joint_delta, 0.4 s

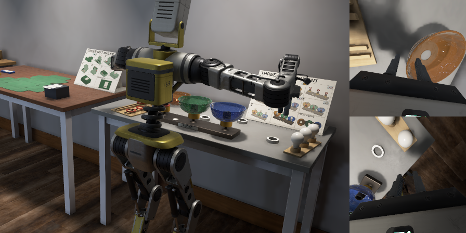R joints 106 109 -91 121 -87 104 -131, 250 -470 198, 0 0 -100, -60 -80 0, 28. L joints 69 51 -77 76 77 -69 -85, 561 326 51, 24 -8 -97, 91 -32 26, 41. Torso joints 402. Base. Camera -1179 -831 599, 81 51 -30, 54 -84 5

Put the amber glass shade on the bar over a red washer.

L500500500500500499500465
